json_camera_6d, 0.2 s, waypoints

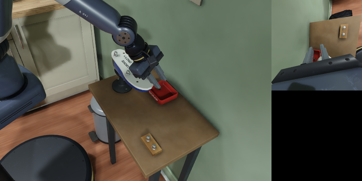R 84 -32 786, 52 63 58, -60 75 -28, 26. Camera 752, 3 -71 -71
{"arm": {"position": [0.084, -0.032, 0.786], "rotation": [0.608, 0.205, -0.767, -0.603, 0.748, -0.278], "gripper": 0.026}}

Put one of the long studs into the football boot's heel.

{"arm": {"position": [0.070, 0.022, 0.772], "rotation": [0.562, 0.273, -0.781, -0.689, 0.676, -0.259], "gripper": 0.026}}
